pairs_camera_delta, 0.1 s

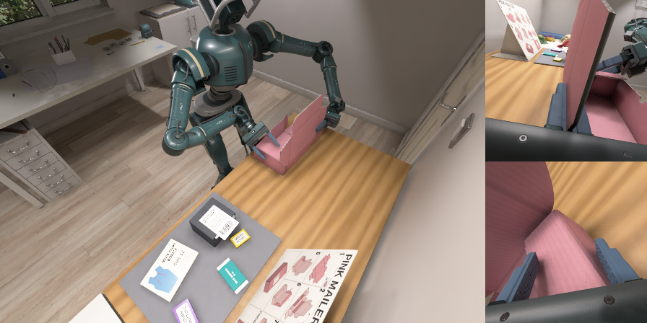R 118 -47 979, 67 74 1, -73 66 17, 72. L 330 -148 1017, -64 58 -50, -77 -43 48, 2. Base. Camera 1621, -1 -65 -76

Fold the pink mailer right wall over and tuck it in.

R: position x=-8 y=+3 z=+13 rotation rx=-4.7 ry=-2.6 rz=-0.5 grip=-15 | L: position x=+0 y=+1 z=+1 rotation rx=+0.0 ry=+0.1 rz=-0.6 grip=-2 | base forward=+0 left=+0 turn_left=+0.0
